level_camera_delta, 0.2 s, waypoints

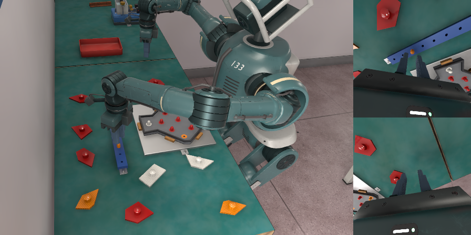R -77 655 1207, 1 100 0, 6 0 100, 30. L -131 701 713, 1 100 0, 40 0 92, 22. Base. Camera 762, 5 64 76, 100 -8 0

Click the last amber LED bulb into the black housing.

R492499513501500500500 L497509502500500501500 B500500500
